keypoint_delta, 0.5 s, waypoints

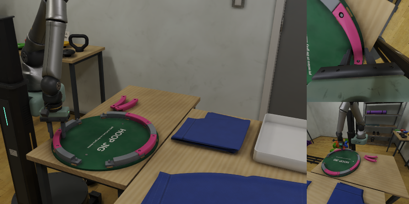R -400 667 1163, 0 100 0, -100 0 0, 40. Camera 685, 0 41 91, 100 0 0

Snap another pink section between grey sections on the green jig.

R511455516496500498506500501
